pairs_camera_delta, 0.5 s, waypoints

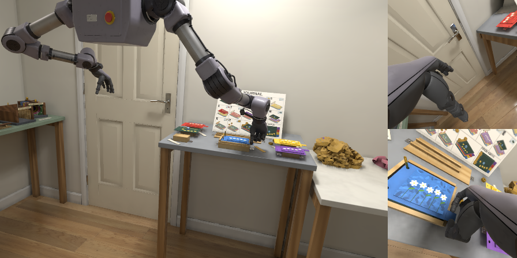R 291 81 1285, -22 97 5, 37 4 93, 9, tips 15 27 109, 22 58 108, 5 44 67, -12 41 60, -27 39 54. L -524 -220 1501, -7 97 24, -42 19 -89, 96, tips 15 12 123, 26 -105 124, 5 -106 125, -16 -106 122, -40 -102 103. Base. Camera 400, 7 -97 -24

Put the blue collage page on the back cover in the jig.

R: position x=-2 y=+3 z=+0 rotation rx=-0.4 ry=-0.1 rz=+0.2 grip=+19 thumb thumb_x=+1 thumb_y=-11 thumb_z=+0 index index_x=+2 index_y=+20 index_z=+1 middle middle_x=+0 middle_y=-1 middle_z=+5 ring ring_x=+0 ring_y=-1 ring_z=+4 little little_x=+0 little_y=-1 little_z=+4 | L: position x=+0 y=+0 z=+0 | base forward=+0 left=+0 turn_left=+0.0
